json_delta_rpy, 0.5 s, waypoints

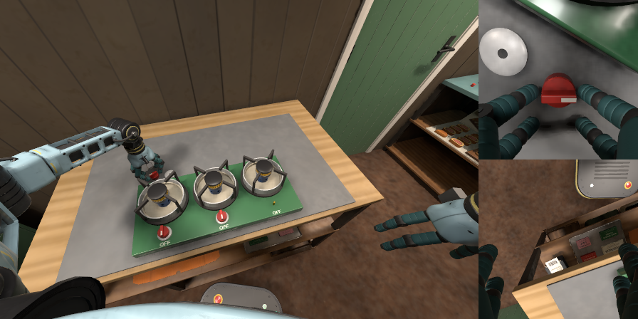R 274 -348 220, -1 0 -100, 0 100 0, 112, tips 19 -66 131, 19 66 131, -19 66 131, -19 -66 131. L 503 410 25, 0 0 -100, -77 64 0, 36, tips 19 26 131, 19 -26 131, -19 -27 131, -19 26 131. Base. Camera 129 9 610, 63 7 -77, 11 -99 0

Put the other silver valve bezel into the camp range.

{"right": {"position": {"x": -0.2, "y": -0.7, "z": -0.2}, "rotation": {"roll": -0.1, "pitch": -0.2, "yaw": 0.0}, "index": {"index_x": 0.0, "index_y": -0.1, "index_z": 0.0}, "middle": {"middle_x": 0.0, "middle_y": -0.1, "middle_z": 0.0}, "ring": {"ring_x": 0.0, "ring_y": 0.1, "ring_z": 0.0}}, "left": {"position": {"x": 0.3, "y": -0.1, "z": -0.1}, "rotation": {"roll": -0.5, "pitch": -0.3, "yaw": 0.0}, "grip": 0.27, "thumb": {"thumb_x": -1.0, "thumb_y": -3.2, "thumb_z": 0.1}, "index": {"index_x": 0.0, "index_y": 1.4, "index_z": 0.0}, "middle": {"middle_x": 0.0, "middle_y": 7.2, "middle_z": 0.5}, "ring": {"ring_x": 0.0, "ring_y": -9.0, "ring_z": 0.0}}, "base": {"forward": -0.1, "left": 0.2, "turn_left": 0.0}}
